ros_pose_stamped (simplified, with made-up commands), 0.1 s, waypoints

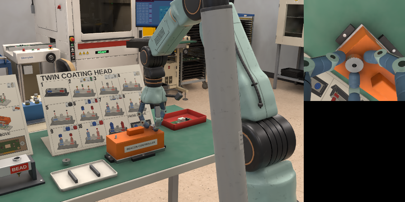R 434 -139 950, 0 0 -100, 1 100 0, 32, tips 0 -23 146, 21 12 147, -21 12 146. Base. Camera -362 715 1394, 66 -70 -29, -73 -69 0
pose: {position: {x: 0.4343, y: -0.1393, z: 0.9503}, orientation: {x: 0.006, y: 1.000, z: -0.002, w: 0.000}}
gripper: {position: 0.0316}
thumb: {thumb_x: 0.0000, thumb_y: -0.0233, thumb_z: 0.1465}
index: {index_x: 0.0207, index_y: 0.0123, index_z: 0.1466}
middle: {middle_x: -0.0207, middle_y: 0.0119, middle_z: 0.1463}
base: {forward: 0.0000, left: 0.0000, turn_left: 0.000}

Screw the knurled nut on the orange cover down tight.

pose: {position: {x: 0.4342, y: -0.1397, z: 0.9501}, orientation: {x: -0.255, y: 0.967, z: 0.000, w: -0.002}}
gripper: {position: 0.0314}
thumb: {thumb_x: 0.0000, thumb_y: -0.0235, thumb_z: 0.1465}
index: {index_x: 0.0201, index_y: 0.0115, index_z: 0.1467}
middle: {middle_x: -0.0201, middle_y: 0.0124, middle_z: 0.1462}
base: {forward: 0.0004, left: -0.0008, turn_left: 0.000}
